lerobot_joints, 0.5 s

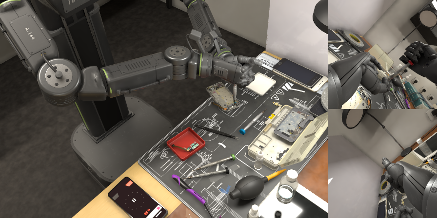R joints 59 14 -87 84 148 33 9, 591 155 199, 25 97 -4, 96 -25 -10, 0, tips 46 84 65, 19 39 48, 5 38 45, -11 35 39, -24 40 55. L joints 8 35 -36 94 77 13 46, 553 132 93, 50 -86 0, -86 -50 0, 13, tips 14 -21 90, 14 -57 92, 6 -36 62, -8 -34 55, -18 -33 50. Torso joints 704. Base. Camera 937 -415 763, -53 39 -75, 69 72 -11
{"right_j1.pos": 59.5, "right_j2.pos": 13.7, "right_j3.pos": -87.3, "right_j4.pos": 83.6, "right_j5.pos": 148.2, "right_j6.pos": 32.7, "right_j7.pos": 9.4, "right_grip.pos": 0, "right_thumb_x.pos": 45.8, "right_thumb_y.pos": 83.8, "right_thumb_z.pos": 65.5, "right_index_x.pos": 19.1, "right_index_y.pos": 39.2, "right_index_z.pos": 47.6, "right_middle_x.pos": 4.5, "right_middle_y.pos": 37.6, "right_middle_z.pos": 44.8, "right_ring_x.pos": -10.9, "right_ring_y.pos": 35.2, "right_ring_z.pos": 38.9, "right_little_x.pos": -24.1, "right_little_y.pos": 40.0, "right_little_z.pos": 54.8, "left_j1.pos": 7.9, "left_j2.pos": 34.5, "left_j3.pos": -35.9, "left_j4.pos": 93.9, "left_j5.pos": 77.4, "left_j6.pos": 12.9, "left_j7.pos": 46.2, "left_grip.pos": 16, "left_thumb_x.pos": 13.7, "left_thumb_y.pos": -21.5, "left_thumb_z.pos": 90.4, "left_index_x.pos": 14.3, "left_index_y.pos": -57.1, "left_index_z.pos": 91.9, "left_middle_x.pos": 5.7, "left_middle_y.pos": -36.2, "left_middle_z.pos": 62.1, "left_ring_x.pos": -8.2, "left_ring_y.pos": -33.8, "left_ring_z.pos": 55.1, "left_little_x.pos": -17.8, "left_little_y.pos": -32.5, "left_little_z.pos": 49.8, "t1.pos": 704.0, "forward.pos": 0.0, "left.pos": 0.0, "turn_left.pos": 0.0}

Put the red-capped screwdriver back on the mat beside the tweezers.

{"right_j1.pos": 59.5, "right_j2.pos": 13.7, "right_j3.pos": -87.3, "right_j4.pos": 83.6, "right_j5.pos": 148.3, "right_j6.pos": 32.7, "right_j7.pos": 9.4, "right_grip.pos": 0, "right_thumb_x.pos": 45.8, "right_thumb_y.pos": 83.8, "right_thumb_z.pos": 65.5, "right_index_x.pos": 19.2, "right_index_y.pos": 40.7, "right_index_z.pos": 47.0, "right_middle_x.pos": 4.5, "right_middle_y.pos": 39.3, "right_middle_z.pos": 44.1, "right_ring_x.pos": -11.0, "right_ring_y.pos": 36.5, "right_ring_z.pos": 38.1, "right_little_x.pos": -24.2, "right_little_y.pos": 40.1, "right_little_z.pos": 54.5, "left_j1.pos": 10.0, "left_j2.pos": 27.5, "left_j3.pos": -34.4, "left_j4.pos": 90.1, "left_j5.pos": 78.5, "left_j6.pos": 9.9, "left_j7.pos": 40.4, "left_grip.pos": 16, "left_thumb_x.pos": 13.7, "left_thumb_y.pos": -21.0, "left_thumb_z.pos": 90.4, "left_index_x.pos": 14.3, "left_index_y.pos": -57.1, "left_index_z.pos": 91.9, "left_middle_x.pos": 5.7, "left_middle_y.pos": -36.0, "left_middle_z.pos": 61.4, "left_ring_x.pos": -8.3, "left_ring_y.pos": -34.6, "left_ring_z.pos": 54.4, "left_little_x.pos": -17.3, "left_little_y.pos": -32.6, "left_little_z.pos": 49.2, "t1.pos": 704.0, "forward.pos": 0.1, "left.pos": 0.0, "turn_left.pos": 0.0}
